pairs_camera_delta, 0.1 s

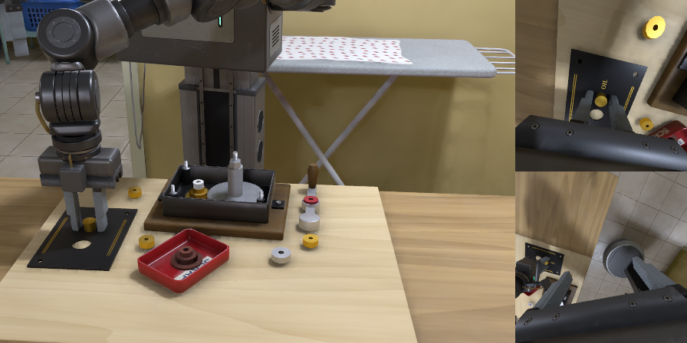R -420 -227 1007, 0 90 44, -48 -39 78, 110. L -265 79 915, -1 89 45, 100 3 -5, 30. Base. Camera 1390, 1 -89 -45

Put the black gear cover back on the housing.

R: position x=+1 y=+0 z=+0 | L: position x=+0 y=+0 z=+0 grip=-30 | base forward=+0 left=+0 turn_left=+0.0
